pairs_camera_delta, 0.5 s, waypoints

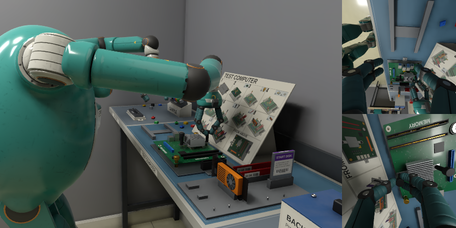R 134 61 1045, -2 97 23, -98 2 -17, 7, tips 0 -13 145, 12 10 146, -12 12 146. L -61 -70 1203, 11 98 -13, 94 -6 34, 68, tips 0 43 145, 12 -42 147, -12 -42 147. Base. Camera 1223, 2 -97 -23

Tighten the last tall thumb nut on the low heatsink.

R: position x=-2 y=-1 z=+0 rotation rx=-1.2 ry=+57.1 rz=+13.3 grip=-7 thumb thumb_x=+0 thumb_y=+11 thumb_z=-5 index index_x=+0 index_y=-8 index_z=-3 middle middle_x=+0 middle_y=-9 middle_z=-3 | L: position x=+0 y=+0 z=+0 grip=+1 thumb thumb_x=+0 thumb_y=+0 thumb_z=+0 middle middle_x=+0 middle_y=-1 middle_z=+0
